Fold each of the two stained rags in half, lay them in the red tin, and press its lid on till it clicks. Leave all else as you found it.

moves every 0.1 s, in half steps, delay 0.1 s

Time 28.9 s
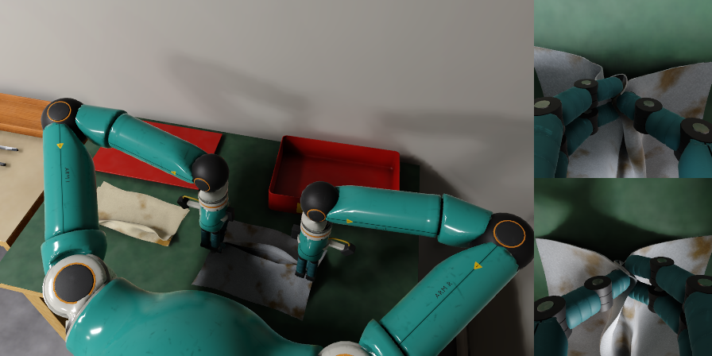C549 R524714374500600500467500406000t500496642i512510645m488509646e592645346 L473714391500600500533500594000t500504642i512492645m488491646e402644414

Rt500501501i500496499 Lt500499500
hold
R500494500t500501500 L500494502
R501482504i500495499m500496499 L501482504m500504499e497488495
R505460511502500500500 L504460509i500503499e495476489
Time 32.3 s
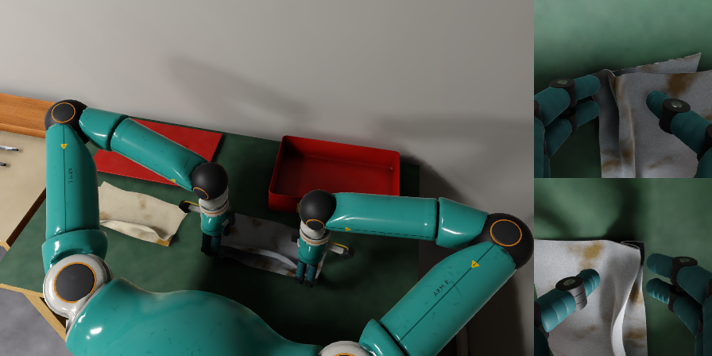C549 R525717376502600506467506406038t500472645i512527646m488527647e592647347 L473717394502600506533493594038t500528646i512474647m488473646e403646415

R481452496 L481450496496500501500e475474481
R454452507496500501500e465468525 L456450504497500503500e445476474
R426458517e440468549 L429458512e416492466
R403466527498500500500e419472566 L406466520e392504451
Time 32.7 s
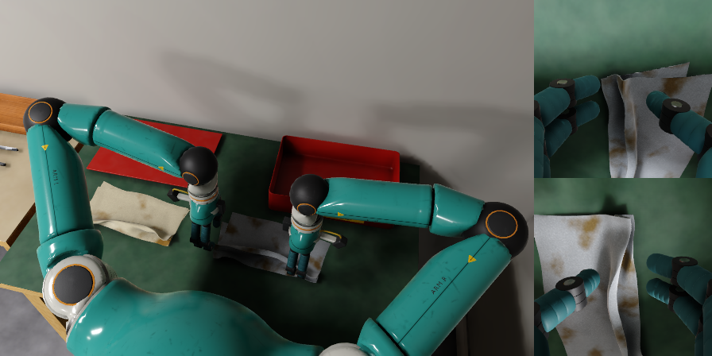C549 R515706377502600504467504406038t500472645i512527646m488527647e585640353 L464706394501600504533496594038t500528646i512474647m488473646e391641409

R390472532e405476569 L394472522e383512437
R387484534499498502500e398484565 L392484523498498500500e384522426
R389496534499496502500 L393496525498496500500
R389506534500494502500 L391506525499494502500
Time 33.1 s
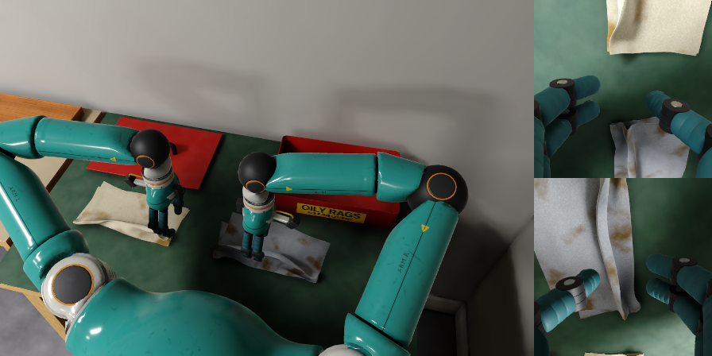C549 R494703384501600502468503405038t500472645i512527646m488527647e568637364 L444702399502600503532497595038t500528646i512474647m488473646e371644397

R389512534500494502500 L391512525499492502500
R387516534498494500500 L389516526499492502500
R389516534498492500500 L391516525499494502500
R389516534500492502500 L391516525499494502500
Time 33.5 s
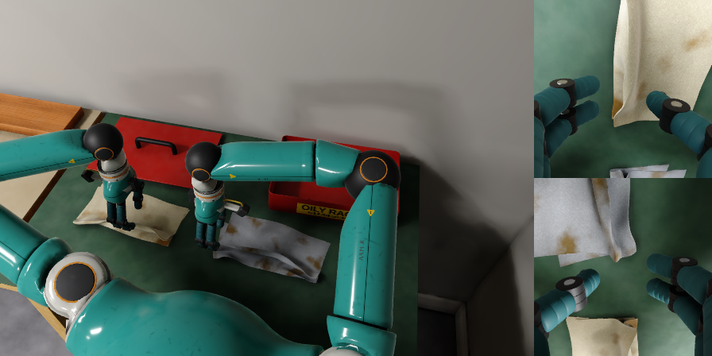C549 R469705391501600501472501404038t500472645i512527646m488527647e544639374 L419705404501600502527498596038t500528646i512474647m488473646e352651377

R389516534500494502500 L392516523499494502500e464524418
R393516533500494502500 L394516522499494502500e473524428
R401516531500494502500 L403514523500494502500e482516439
R425512523500496502500 L426510517500494502500e490508459
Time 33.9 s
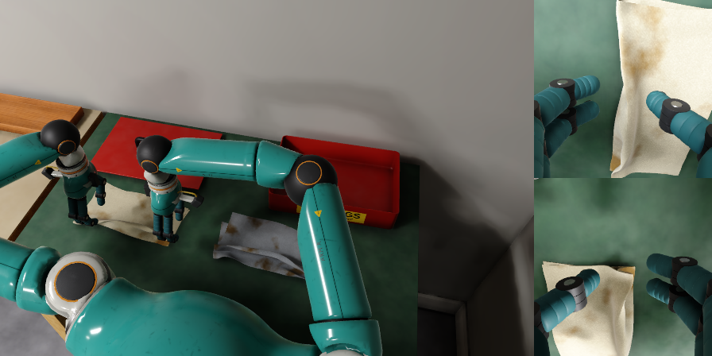C549 R445709398501600500477500403038t500472645i512527646m488527647e519645377 L396709410501600500523500597038t500528646i512474647m488473646e344656359

R454506515500496502500 L455506510e497504480
R479502509 L481502505
hold
R500500502 L500500500
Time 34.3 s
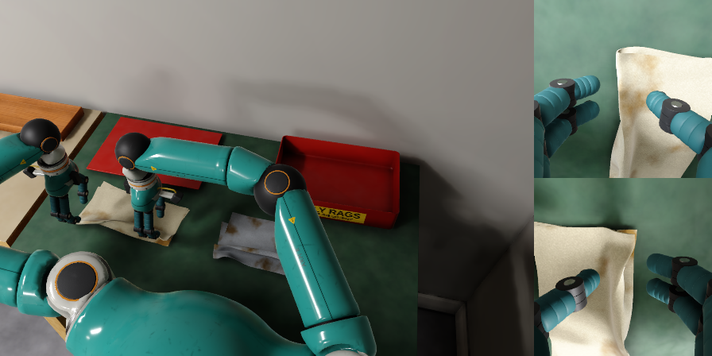C549 R436710401500600500479500402038t500472645i512527646m488527647e506649375 L387710412500600500521500598038t500528646i512474647m488473646e342658352

hold
hold
hold
R500514502500502500500 L501514504
R500532502500504500500 L500530508500502500500
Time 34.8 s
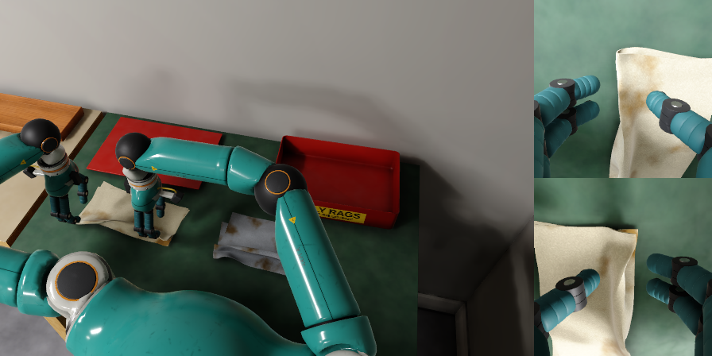C549 R436711402500600500479500402038t500472645i512527646m488527647e506649375 L387711412500600501521499598038t500528646i512474647m488473646e342658352

R500548502500504500500 L499544513500506500500
R500554502502504500500 L499552513500506500500
R500548502502504500500 L500546508500504500500
R500532502 L499530504
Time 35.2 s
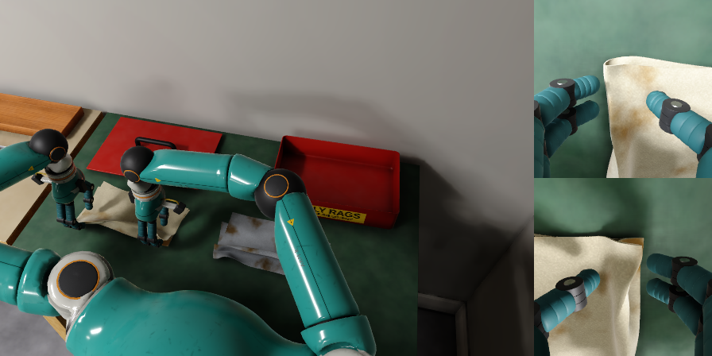C549 R436721402501600501476501403038t500472645i512527646m488527647e506653376 L387720414500600500524500597038t500528646i512474647m488473646e343657354

R500520502 L498518500
R500512500 L500512500
R500508500 L500508500e498508499
hold
